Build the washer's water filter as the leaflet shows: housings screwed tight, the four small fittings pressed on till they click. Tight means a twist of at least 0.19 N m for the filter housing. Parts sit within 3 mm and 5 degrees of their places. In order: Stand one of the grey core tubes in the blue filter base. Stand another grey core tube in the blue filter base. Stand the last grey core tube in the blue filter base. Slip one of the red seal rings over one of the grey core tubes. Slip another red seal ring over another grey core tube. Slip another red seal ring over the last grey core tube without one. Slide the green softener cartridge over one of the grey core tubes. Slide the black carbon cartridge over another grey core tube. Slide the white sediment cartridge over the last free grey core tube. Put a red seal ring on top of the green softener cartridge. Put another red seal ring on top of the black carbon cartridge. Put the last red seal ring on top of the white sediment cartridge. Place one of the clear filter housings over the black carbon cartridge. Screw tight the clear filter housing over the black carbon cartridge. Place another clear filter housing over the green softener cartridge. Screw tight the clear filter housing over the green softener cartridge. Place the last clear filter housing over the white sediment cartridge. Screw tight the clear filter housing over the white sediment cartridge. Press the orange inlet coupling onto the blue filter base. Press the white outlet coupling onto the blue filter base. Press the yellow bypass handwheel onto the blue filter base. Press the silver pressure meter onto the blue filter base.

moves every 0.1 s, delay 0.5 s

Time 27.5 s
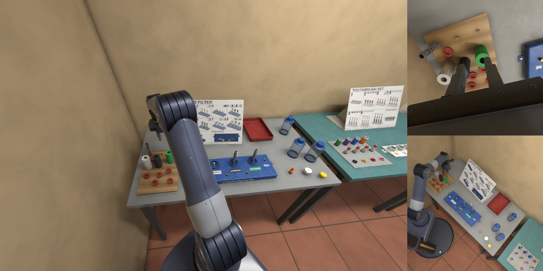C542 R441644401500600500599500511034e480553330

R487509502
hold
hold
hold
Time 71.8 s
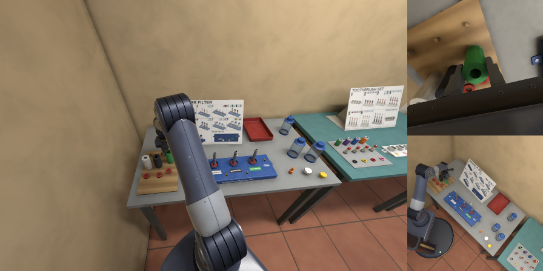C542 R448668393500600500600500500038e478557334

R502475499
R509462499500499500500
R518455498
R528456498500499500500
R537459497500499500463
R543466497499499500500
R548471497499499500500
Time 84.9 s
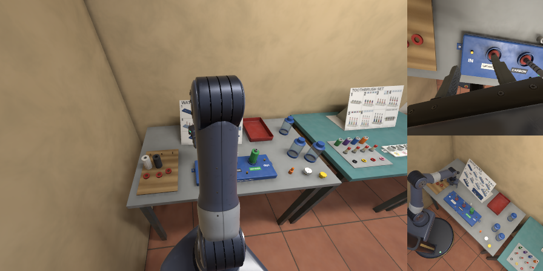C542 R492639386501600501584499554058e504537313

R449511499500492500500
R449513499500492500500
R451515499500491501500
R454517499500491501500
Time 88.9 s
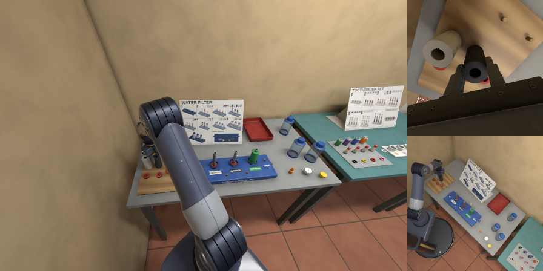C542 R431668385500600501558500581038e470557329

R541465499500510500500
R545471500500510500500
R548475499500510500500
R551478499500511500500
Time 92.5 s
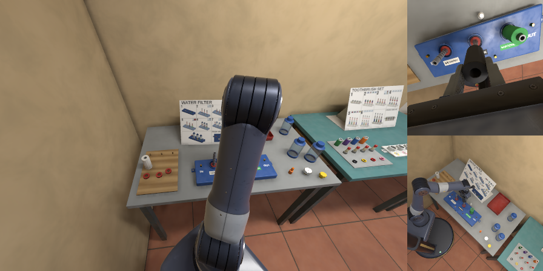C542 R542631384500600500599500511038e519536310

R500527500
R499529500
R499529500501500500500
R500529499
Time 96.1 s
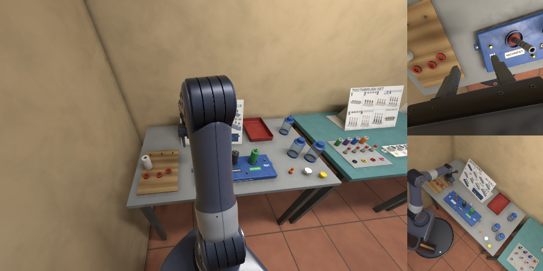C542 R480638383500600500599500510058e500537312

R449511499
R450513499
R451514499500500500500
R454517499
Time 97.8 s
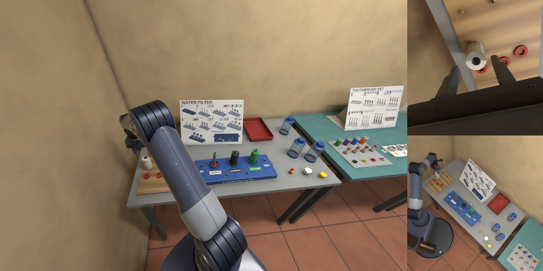C542 R417657383500600500599500510058e465558326

hold
R501505500
R501512500
R501518499
R501521499
R500518499
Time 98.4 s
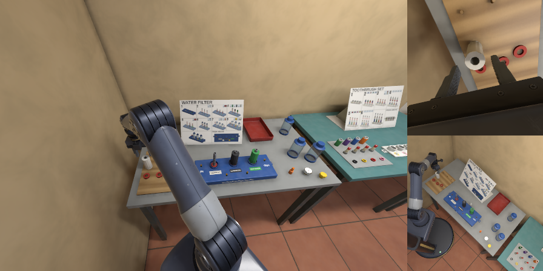C542 R417657383500600500599500510058e465558326

R500512500501500501500
R501506500
hold
hold
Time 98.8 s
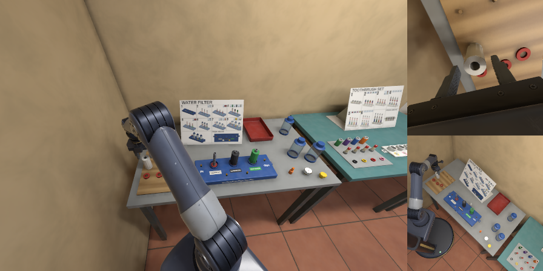C542 R417663383500600500599500510058e464560327

R501499499500500500460
R501499499500500500460
R501499499500499500460
R501499499500499500460
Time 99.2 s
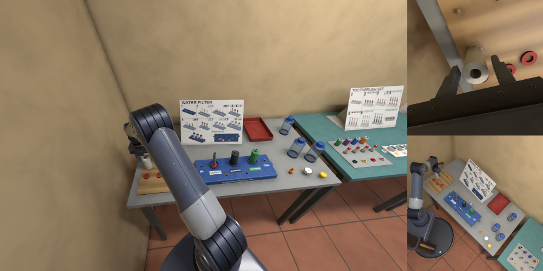C542 R417668383499600501599500510058e463562329

R501499500500500500461
hold
hold
hold
R501488499
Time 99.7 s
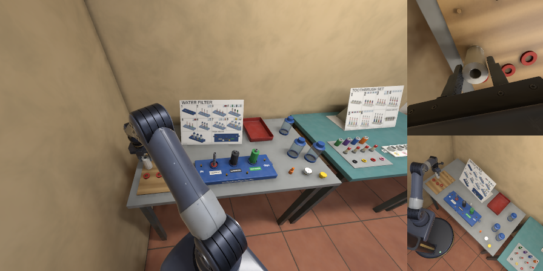C542 R417668383500600501599500511039e463562329

R503475499
R510464499
R520458499
R530458499
R538463499
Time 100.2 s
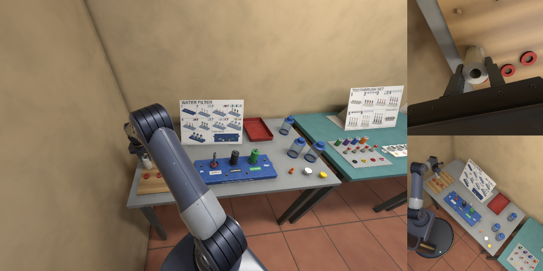C542 R417668383500600501599500511038e463562329

R544469499
R547473498
R550477498
R551481498
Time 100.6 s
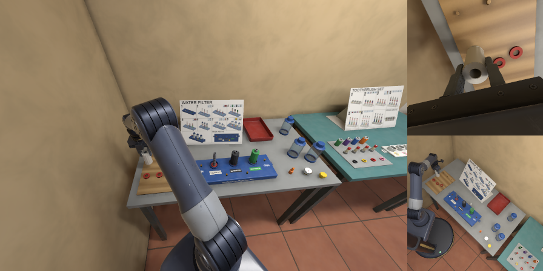C542 R421654383499600501599500511038e469554325

R552484499
R553485499
R553487499
R553489498
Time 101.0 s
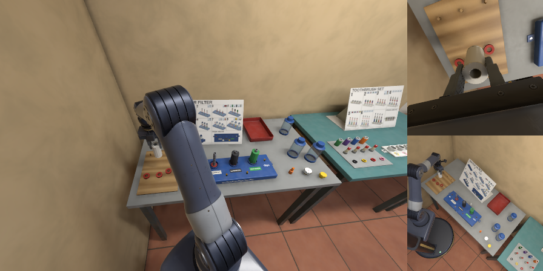C542 R439640382499600501599501511038e481544318

R553492498
R553493499
R553494499
R553496499
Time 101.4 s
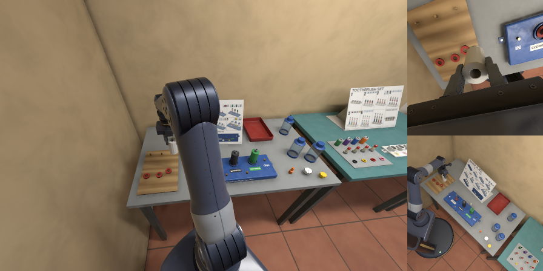C542 R462632382499600501599501511038e493537311

R552500499
R547503499
R535505499
R522507499
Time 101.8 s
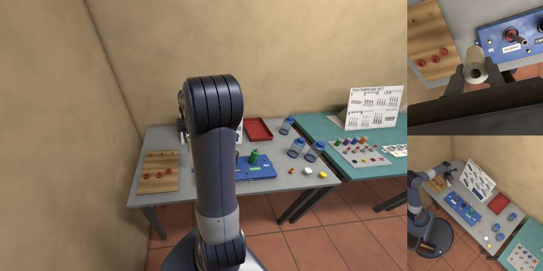C542 R485629381499600501599501511038e502534306

R511505500
hold
hold
hold
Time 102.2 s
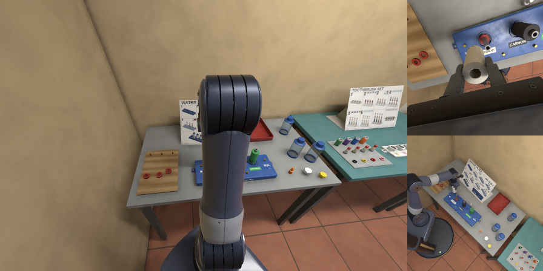C542 R508628381499600501599501511038e508533304

hold
hold
R499500500
R498500500
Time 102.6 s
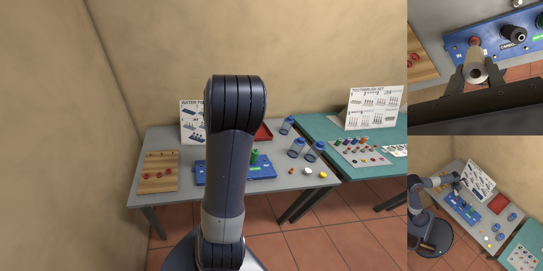C542 R514630381500600501599500511038e510533305

hold
R500500499
hold
R501501500
R501506500
R501511500
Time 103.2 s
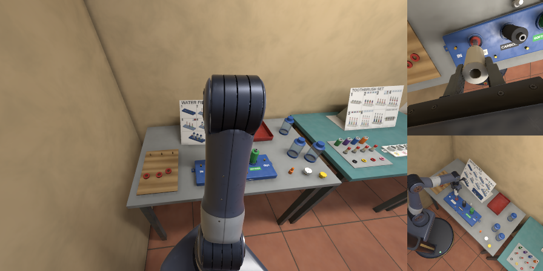C542 R513630381500600501599500511038e510533305

R500512500
R500511500
R500516500
R500523499
R500528499
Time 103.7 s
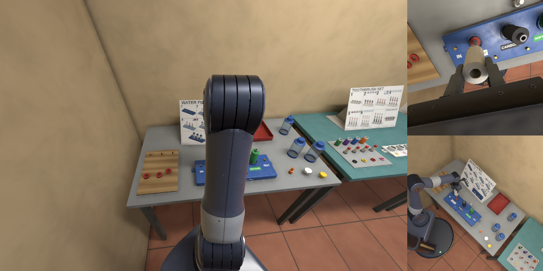C542 R513632381500600501599500511038e510533306

R500529500
R500530500
R500529500
R500525499
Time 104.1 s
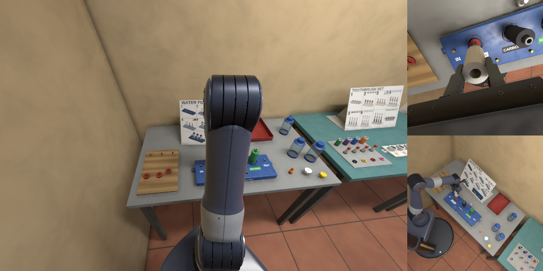C542 R513639381500600501599500511038e510535309

R500519499
R500510499
hold
hold
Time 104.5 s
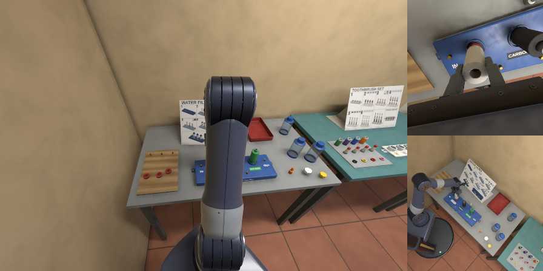C542 R513653381500600500599500511038e510538316

R500500499500500500514
R500500500500500500512
R500500500
hold
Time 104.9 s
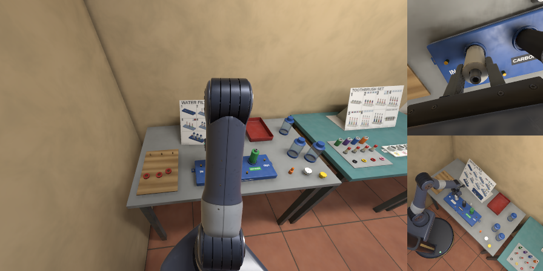C542 R513660381500600501599500511038e511541321

R500494499
R500483499
R500471500500501500500
R499461500500502500500
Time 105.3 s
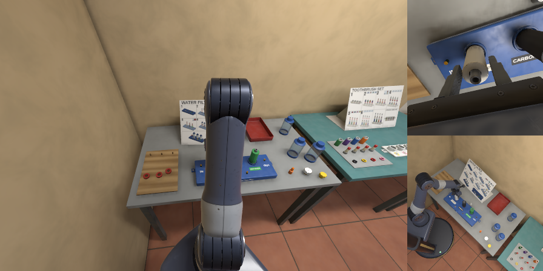C542 R513660381500600501599500511050e511541321

R491461499500503500504
R478468497500504500500
R464480496500506500500
R453492495499507500500
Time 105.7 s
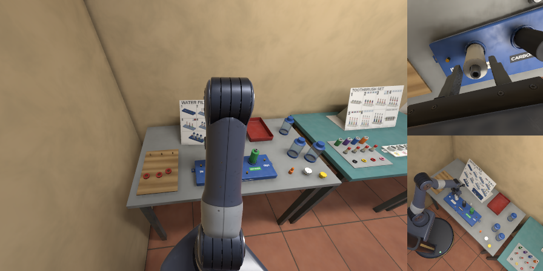C542 R513655381500600501599500511050e510539319

R448503495499507500500
R448510495500507500500
R449515495500507500500
R451518495500508501500
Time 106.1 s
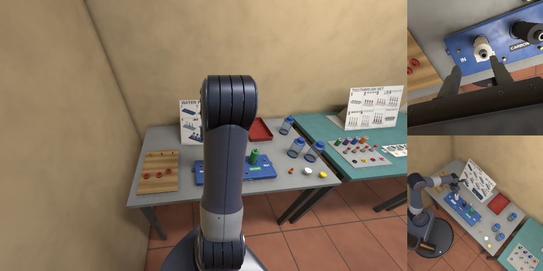C542 R507640380500600501600500505054e509535310

R452522495500508501500
R454526495500507501500
R456531495500507501500
R460534496500507501500
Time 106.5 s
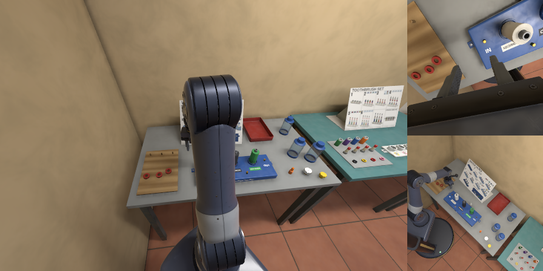C542 R484642378501600500600499494054e501535309

R465537497500507501500
R473540497501507500500
R482537498501506500500
R491528499500504501500
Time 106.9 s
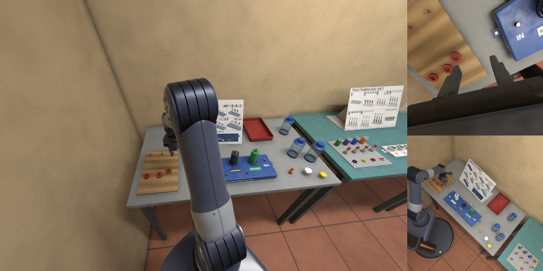C542 R463652376501600500599499483054e491539315

R497517499500502501500
R500506499
hold
hold
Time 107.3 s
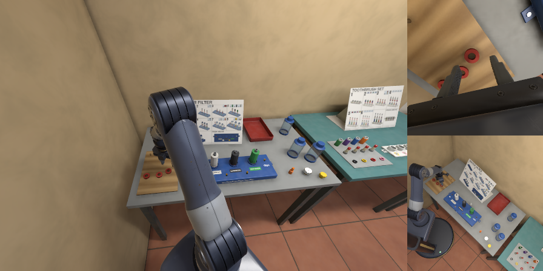C542 R449669375501600500596499472054e480548324

hold
R501500500
hold
R502500500
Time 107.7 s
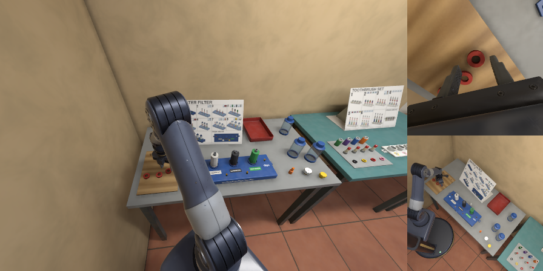C542 R447675375500600500595500470054e476552328

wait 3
R501506500500501500500
R501513499
R501515499
R500513499
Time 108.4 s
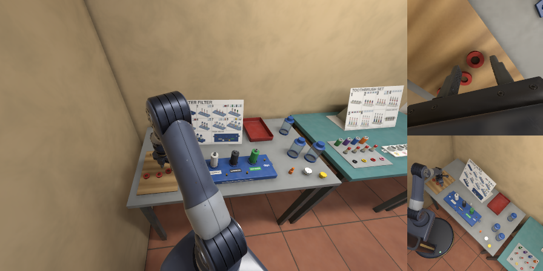C542 R447676375500600500595500470054e476553328

R500508500
hold
hold
R501499499500500501460
R501499499500500501460
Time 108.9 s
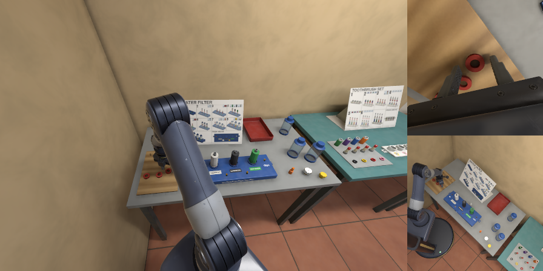C542 R448680375500600500595500469054e475555330

R501499500500500500460
R501499500500500500460
R501500499500500500465
hold
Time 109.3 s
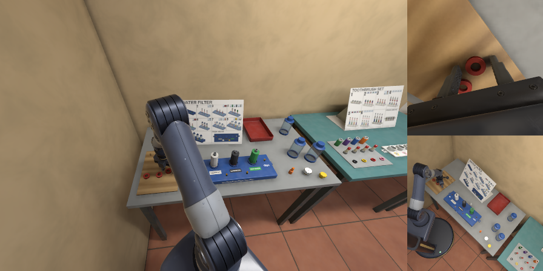C542 R447682375500600500595500469054e474556331

hold
hold
hold
hold
